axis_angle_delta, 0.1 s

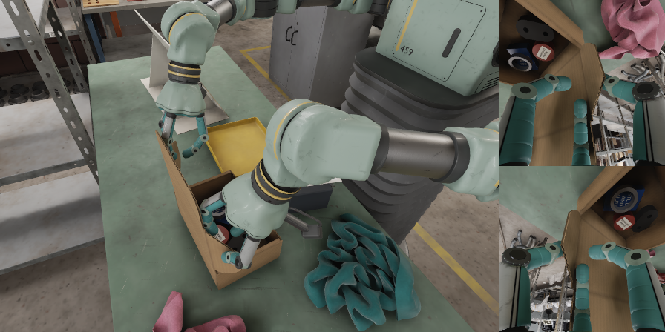R 718 -75 1049, 32 24 -92, -26 95 16, 27, tips 0 -28 145, 16 9 142, -15 10 142. L 717 157 1050, 34 -24 -91, 31 94 -13, 35, tips 0 30 146, 21 -12 144, -18 -13 144. Base. Camera 814 386 1460, -36 -61 -71, -87 49 3

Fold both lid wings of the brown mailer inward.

right position: -0.3 0.8 0.3; rotation: 0.30 0.54 -0.79 12.7; gripper: 0.3; thumb: 0.0 1.3 -0.5; index: -0.9 -0.5 -0.3; middle: 0.8 -0.6 -0.3
left position: -0.3 -0.6 0.2; rotation: -0.26 0.60 0.76 11.9; gripper: 4.6; thumb: 0.0 0.2 0.1; index: 0.7 -0.4 0.3; middle: -0.9 -0.3 0.3
base: 0.0 0.0 0.0
